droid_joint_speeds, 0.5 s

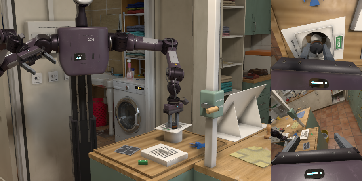R joints -17 62 50 137 -68 10 -75, 441 -248 472, 66 58 -48, 50 -81 -30, 110. L joints 63 78 -92 97 -62 -8 -55, 384 431 98, 0 -1 -100, 31 -95 0, 39. Torso joints 914. Base. Camera 1983 -324 648, -93 31 -20, 32 95 -2

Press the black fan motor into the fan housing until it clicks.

[0.00, -0.01, 0.01, 0.00, -0.01, 0.00, 0.00, 0.00, -0.20, -0.20, -0.08, -0.27, 0.27, -0.02, -0.06, 1.00, 0.000, 0.000, 0.000, 0.000]
